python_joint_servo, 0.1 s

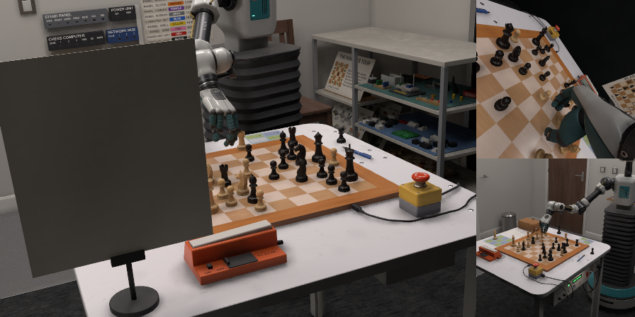R joints 40 31 69 29 -70 -20, 605 -495 106, 2 -16 -99, 100 9 1, 44, tips 15 18 124, 24 76 125, 6 77 125, -10 40 66, -21 39 59. Torso joints 306. Base. Camera 1957 -1249 591, -81 48 -33, 53 85 -7
arm.servo_j([0.705, 0.549, 1.200, 0.510, -1.214, -0.345])
arm.gripper.move(0.044)
arm.move_thumb(0.015, 0.018, 0.124)
arm.move_index(0.024, 0.076, 0.125)
arm.move_middle(0.006, 0.077, 0.125)
arm.move_ring(-0.010, 0.040, 0.066)
arm.move_little(-0.021, 0.039, 0.059)
torso.move(0.306)
base.move(0.000, 0.000, 0.000)

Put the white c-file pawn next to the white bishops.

arm.servo_j([0.619, 0.669, 1.243, 0.612, -1.182, -0.335])
